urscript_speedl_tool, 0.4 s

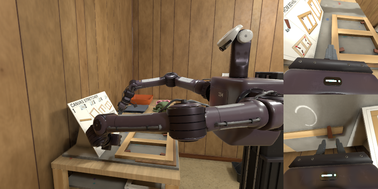R -184 382 1214, -42 91 6, -20 -3 -98, 34. L -133 361 731, 18 53 83, 98 0 -21, 0. Base. Camera 444, 0 17 99, 100 0 0

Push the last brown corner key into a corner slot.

speedl(in_tool([0.008, 0.001, -0.004, 0.06, -0.01, -0.02]), a=5) # right
rq_move(177) # right
speedl(in_tool([0.001, 0.000, 0.001, 0.00, 0.00, 0.00]), a=5) # left
rq_move(255) # left
set_base([0.000, 0.000, 0.000])
